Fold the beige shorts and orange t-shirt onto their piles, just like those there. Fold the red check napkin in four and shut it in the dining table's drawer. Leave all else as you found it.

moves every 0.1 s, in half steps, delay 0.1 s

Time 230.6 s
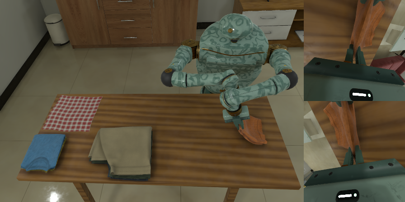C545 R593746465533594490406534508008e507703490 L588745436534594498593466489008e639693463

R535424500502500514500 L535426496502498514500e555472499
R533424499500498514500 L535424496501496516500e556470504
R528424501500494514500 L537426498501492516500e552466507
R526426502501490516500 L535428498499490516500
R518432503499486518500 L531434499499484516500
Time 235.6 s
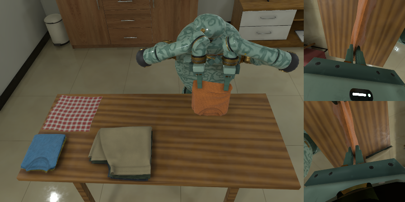C545 R535704465506597478479480404008e470681499 L564703458497598479519521596008e631679473

B505441505
B505439505
B506436506
B506433506
B506431506
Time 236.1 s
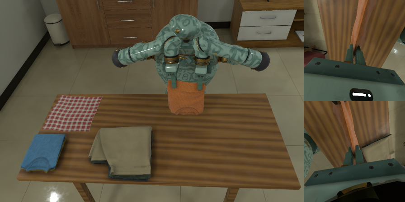C545 R502704467506597478482480404008e432681501 L530702462497598479517521596008e594679479

B506430506
B506429506
B506427506
B506426506
B506427506
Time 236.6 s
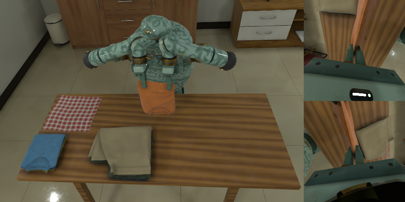C545 R469704470507597478484480404008e402681501 L498702464498598479515521597008e564679482

B506426507
B506426507
B507426506
B507427506
B506429506
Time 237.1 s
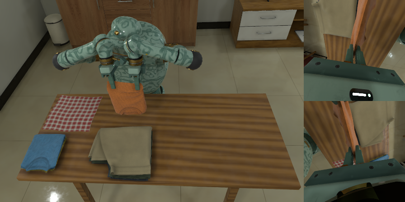C545 R427704471507597478486480403008e356681501 L456702467498598479513521597008e519679487

B506430506
B506431506
B505433506
B505436505
B505438505
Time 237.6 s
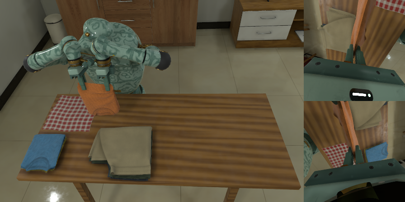C545 R395704472508597479488480403008e327681500 L424703468499598479511521597008e490679489

B505441505
B505443505
B505446505
B504450505
B504454504
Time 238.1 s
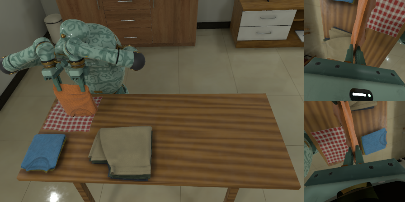C545 R365704471508597479490480403008e297681499 L394702468499598479509521597008e460679490

B504457503
B503461503
B503465503
B502470503
B502474503
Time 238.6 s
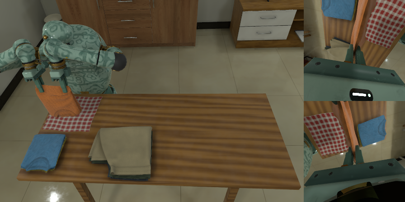C545 R342704471508597479491480402008e273681497 L371702468500598479507521597008e436679491

B502478502
B501483501
B501488501
B501493501
hold
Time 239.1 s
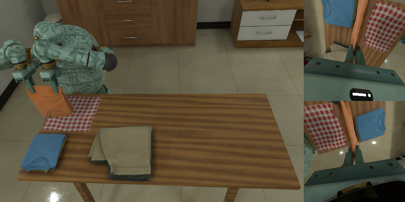C545 R333704471509597479492480402008e265681496 L363702468500598479507521597008e428679492

hold
hold
R500498502500500500500 L500498502
hold
hold
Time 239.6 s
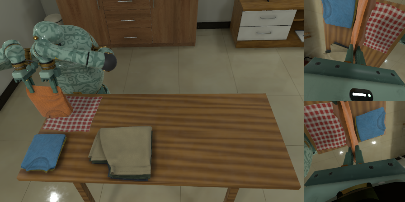C545 R333704471509597479492480402008e265681496 L362702468500598479507521598008e427679492

hold
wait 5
R497498483496500499500 L499500484496500499500
R492498462492502501500 L494500462492500501500
R487500443487502502500 L492500442488500500500
R485502431486502502500 L490500429486500500500
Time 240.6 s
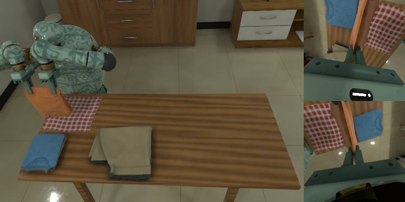C545 R333704467509597476492477403008e265682496 L362702464499597476507524597008e427679491

R485500424484502501500 L488502425484500499500
R485500422482502501500e518538481 L489502423482500499500
R485502422482504501500 L489502421482498501500
R485502422482504501500 L489502421482500501500
R486502425482502501500 L489502423482500499500
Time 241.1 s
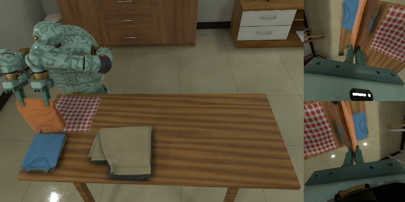C545 R330704446508592463491464407008e269691491 L359703444499593463506537593008e421681489

R486502425482502501500 L491502423482500499500
R487504423484504501500 L491504423484500501500
R486508425486502502500e535536488 L491508423484500499500
R486512427486502502500 L491512423486500500500
R486516427486504500500 L490514425486500500500
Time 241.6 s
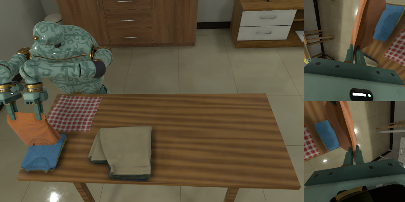C545 R327705425508587451490451413008e276700488 L356704423499587451506549587008e413684486

R488518427486504502500 L492518426486500500500e465518492
R490518429486502502500 L494518428486500500500e463514494
R489518435488502500500 L493516436488500500500e460518495
R489514445488502500500 L493514444488500500500
R492510462 L497510461
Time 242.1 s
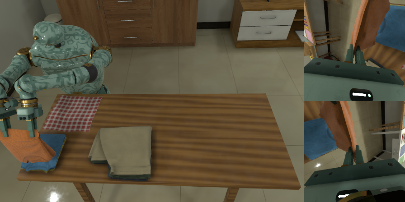C545 R325710406507581442489443419008e284704487 L353709403499581442506558581008e402689484

R496506477494502501500 L500506476494500499500
hold
R498498498 L502500498
hold
hold
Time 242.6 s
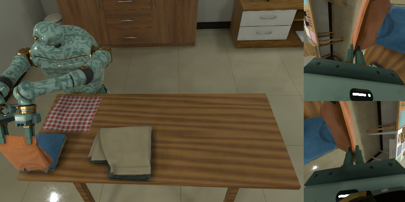C545 R324712400507579439489440421008e286703487 L353711397499579439506561579008e397691484

hold
hold
hold
hold
hold
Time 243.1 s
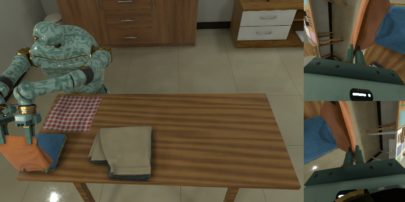C545 R324712400507579439489439421008e286703487 L353711397499579439506561579008e397691483

L502498500
hold
hold
hold
hold
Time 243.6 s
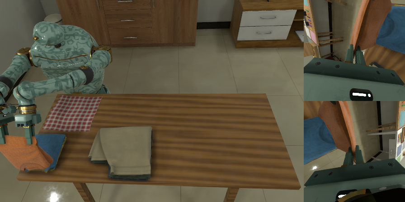C545 R324712400507579439489439421008e286703487 L353711397499579439506561579008e397691484

hold
hold
hold
hold
hold
